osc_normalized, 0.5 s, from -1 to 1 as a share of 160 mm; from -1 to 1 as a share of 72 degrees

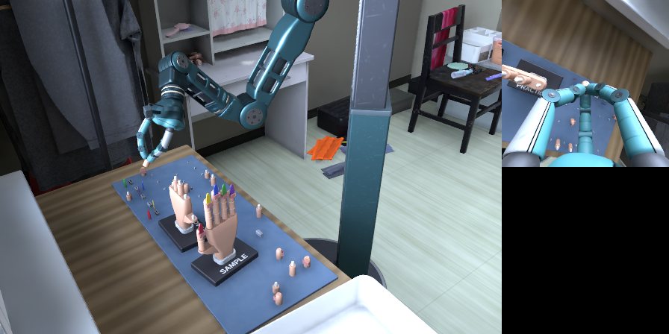R 439 347 201, 40 38 -84, 69 -72 0, 2, tips 0 -9 153, 9 5 152, -8 5 152. Base. Camera -41 1267 783, 19 -82 -53, -98 -20 -4

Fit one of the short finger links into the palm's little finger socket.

[-0.209, 0.124, 0.014, -0.148, 0.340, -0.388, 1.00, 0.000, 0.000, 0.000, 0.000, 0.000, 0.000, -0.004, -0.006, 0.002, 0.000, 0.000, 0.000]
